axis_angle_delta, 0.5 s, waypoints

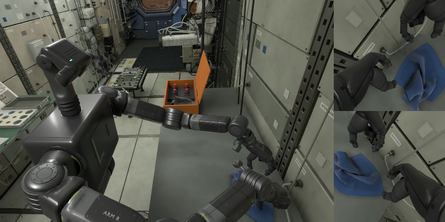R 663 -84 100, 3 1 -100, 91 41 3, 47, tips 15 16 124, 23 77 125, 6 78 125, -10 40 66, -21 39 59. L 679 71 100, 3 -1 -100, -90 42 -4, 47, tips 15 -16 124, 23 -77 125, 6 -78 125, -10 -40 66, -21 -39 60. Base. Camera 376 -514 797, -10 83 -55, 99 7 -7

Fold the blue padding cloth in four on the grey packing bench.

right position: 0.3 0.2 -5.8; rotation: 0.05 0.38 0.92 0.6; gripper: 4.7; thumb: 0.0 0.0 0.0; index: 0.0 0.0 0.0; middle: 0.0 -0.1 0.0; ring: 0.0 0.1 -0.1; little: 0.1 0.0 -0.1
left position: 0.0 0.1 -5.7; rotation: 0.68 0.73 0.00 0.8; gripper: 4.7; thumb: 0.0 0.0 0.0; index: 0.0 0.0 0.0; middle: 0.0 0.0 0.0; little: 0.0 0.0 0.0
base: 0.0 0.0 0.0
